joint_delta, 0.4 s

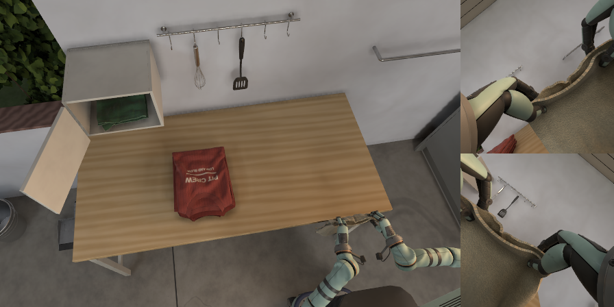R joints 37 42 -62 134 -4 -93 113, 445 -71 1003, 70 22 -68, 69 1 72, 1, tips 14 33 104, 18 46 105, 5 46 104. L joints 10 16 -37 132 129 67 -150, 443 67 1001, 70 -20 -68, -70 0 -72, 0, tips 14 -35 103, 18 -47 105, 4 -47 104. Torso joints 284. Base. Camera 145 582 2335, 46 -7 -89, -15 -99 0

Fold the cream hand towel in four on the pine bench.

R523506498470507523512499t504533480i498478488m499490495 L523502513472519489511500t504470482i498521488m500510495 B500500500
